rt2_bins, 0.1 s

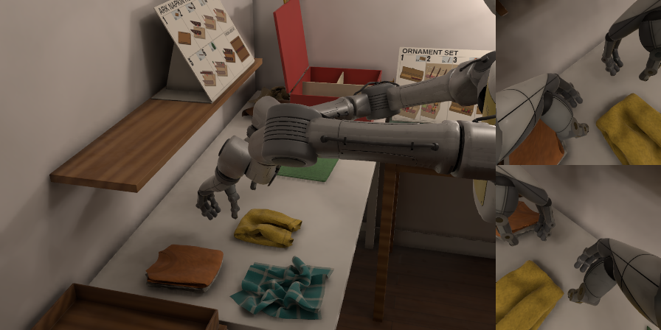R 737 -185 97, -16 15 -98, 97 22 -12, 46, tips 14 20 134, 24 82 135, 7 82 135, -11 82 131. L 739 -42 97, -16 -14 -98, -96 24 12, 44, tips 14 -21 134, 25 -81 135, 7 -81 136, -11 -82 132. Base. Camera 262 1175 888, 28 -85 -45, -95 -30 -4

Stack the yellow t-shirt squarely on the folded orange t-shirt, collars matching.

0 123 130 123 129 127 125 143 128 128 128 128 128 128 128 128 128 128 128 128 123 124 123 128 128 128 146 128 128 128 128 128 128 128 128 128 128 128 128 128 128 128
